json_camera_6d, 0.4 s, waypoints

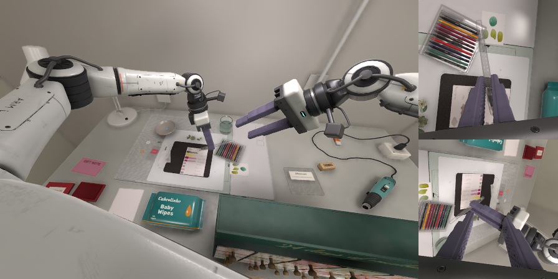R 110 -32 454, -68 29 67, -70 -54 -48, 50. L 7 24 630, 25 78 58, 10 57 -81, 11. Base. Head 21 49. Camera 612, 0 -66 -75
{"right": {"position": [0.110, -0.032, 0.454], "rotation": [-0.227, 0.792, -0.567, -0.696, -0.539, -0.475], "gripper": 0.050}, "left": {"position": [0.007, 0.024, 0.630], "rotation": [0.964, -0.259, -0.063, 0.101, 0.572, -0.814], "gripper": 0.011}, "base": [0.000, 0.000, 0.000], "head": [0.365, 0.850]}

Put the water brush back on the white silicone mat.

{"right": {"position": [0.110, -0.032, 0.454], "rotation": [-0.227, 0.792, -0.566, -0.695, -0.539, -0.475], "gripper": 0.050}, "left": {"position": [-0.005, 0.046, 0.672], "rotation": [0.962, 0.178, -0.208, -0.273, 0.698, -0.662], "gripper": 0.009}, "base": [0.000, 0.000, 0.000], "head": [0.364, 0.850]}
